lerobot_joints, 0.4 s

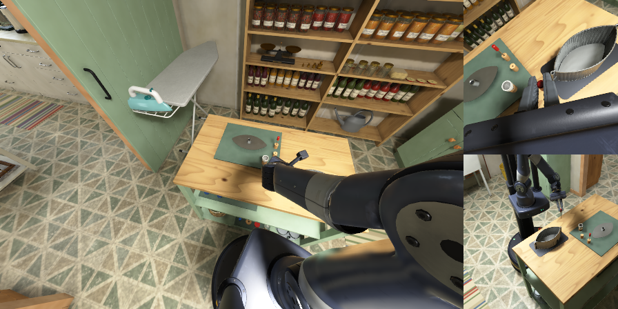R joints -46 15 125 101 -40 123, 399 151 992, 72 -16 -67, -21 -98 1, 11. Torso joints 508. Base. Camera 4 190 1524, 51 29 -81, 49 -87 0
{"j1.pos": -46.3, "j2.pos": 15.4, "j3.pos": 125.5, "j4.pos": 101.2, "j5.pos": -40.3, "j6.pos": 123.1, "grip.pos": 10, "t1.pos": 508.0, "forward.pos": 0.0, "left.pos": 0.0, "turn_left.pos": 0.0}

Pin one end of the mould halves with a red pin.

{"j1.pos": -34.9, "j2.pos": 18.8, "j3.pos": 123.0, "j4.pos": 91.3, "j5.pos": -33.2, "j6.pos": 124.1, "grip.pos": 0, "t1.pos": 508.0, "forward.pos": 0.0, "left.pos": 0.0, "turn_left.pos": 0.0}
